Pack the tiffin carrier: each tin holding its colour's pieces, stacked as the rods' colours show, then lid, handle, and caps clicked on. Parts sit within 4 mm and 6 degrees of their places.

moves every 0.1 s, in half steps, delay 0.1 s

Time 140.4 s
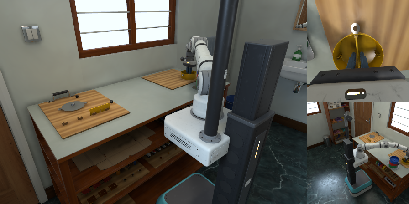C526 R575628649500600501434499575014e571551557

R498460500
R496446498
R491444491500500500507
R474458472
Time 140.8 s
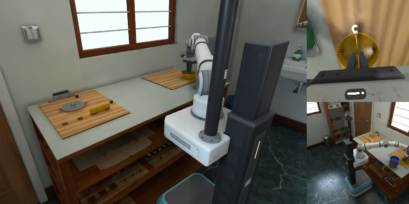C526 R575619648500600501434499576014e571548556

R451472450
R429482429
R416486416
R412488409
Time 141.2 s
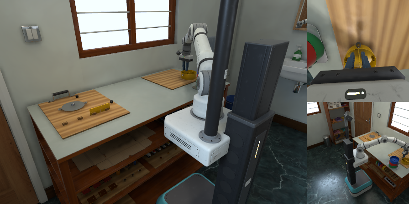C526 R563614637500600501434499575021e566531549

R413490407
R410494409
R410496409
R410496409
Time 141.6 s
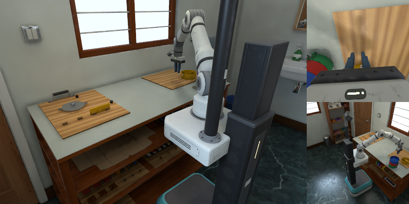C526 R544612617500600502434499575021e557513536

R410496409
R410496409
R412498409
R412498409
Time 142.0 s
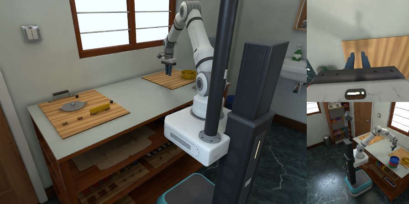C526 R525612598500600502434499575021e549503525

R410498409
R410498409
R410500411
R412500411
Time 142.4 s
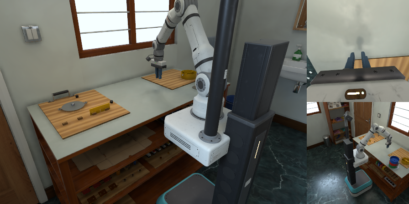C526 R506612579500600502434499576021e541497514

R410500411
R410502409
R410502411
R412502411
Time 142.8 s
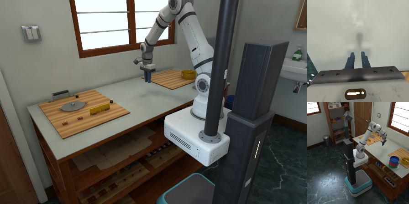C526 R487612559500600501434499575021e533494505

R412502411
R410504411
R410504411
R410506411
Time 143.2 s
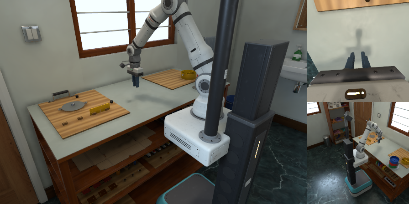C526 R466613538500600501434499575021e522494494

R410506411
R410506411
R410508411
R410508411
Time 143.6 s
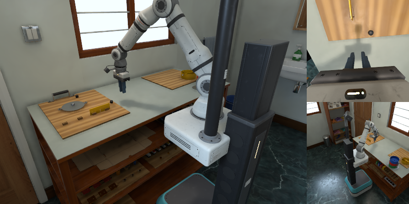C526 R449614521500600501434499575021e515497489

R412510411
R418512418
R427516426
R446518446
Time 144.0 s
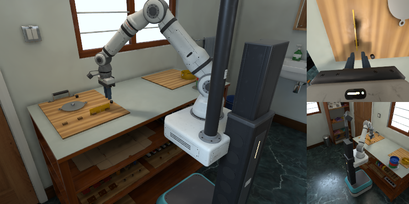C526 R431617503500600501434499575021e504502481

R466518465
R485510485
hold
hold
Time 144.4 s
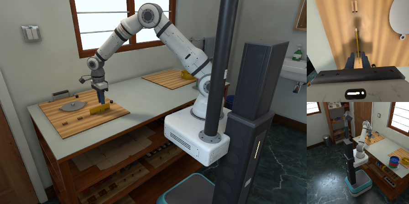C526 R425620496500600501434499575021e498506478

R500498500
R500502500
R500520500
R500538502
R498542502
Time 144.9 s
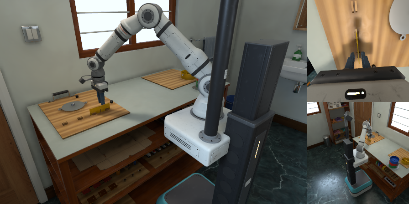C526 R425621496499600501434499575021e497507478

R500536500
R500520498
hold
hold
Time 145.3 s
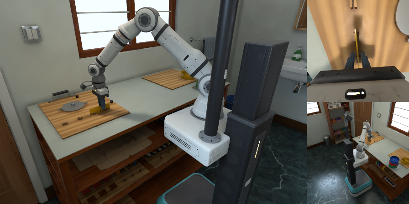C526 R425628496499600501434499575021e494511479

R502498500500502500480
hold
R500500500
hold
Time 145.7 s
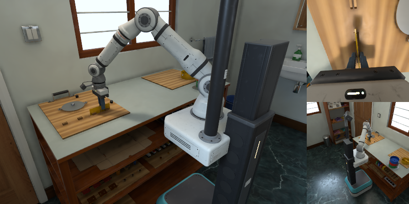C526 R425628496499600501435499576008e494510479

hold
hold
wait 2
R500484500
R502470502
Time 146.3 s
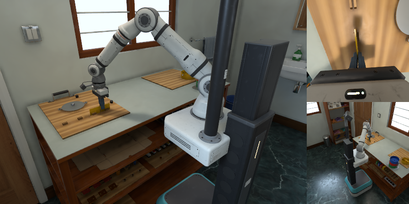C526 R425628496499600501435499576003e494511479

R513462511500502500500
R526462524500506500500
R549468548500514500500
R571474569500522500500
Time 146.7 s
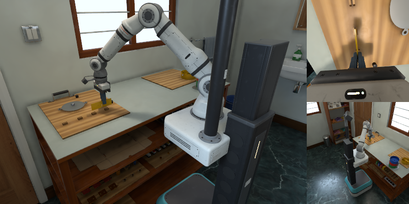C526 R428621500499600501437499578003e499506479

R588480583500526500500
R592482587500528498500
R594484589500528498500
R594486591500528500500
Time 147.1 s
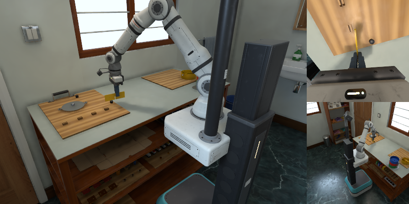C526 R447616518499600500454499589003e510499486

R596486589500526500500
R596488589502526498500
R594490589502528498500
R594490591500528498500
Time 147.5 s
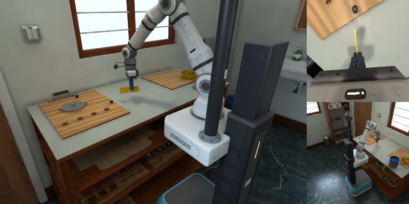C526 R467614537499600501472499596003e521495494

R594490591500528500500
R594492591502528500500
R594492589502528498500
R594492591500528498500
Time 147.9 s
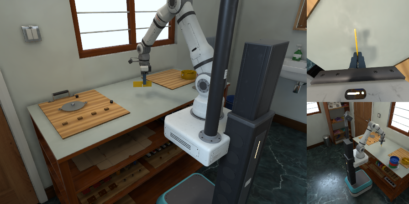C526 R487612556499600501493499600003e531493501

R594492591500528500500
R596494591502526500500
R596494591502526498500
R594494591500528498500
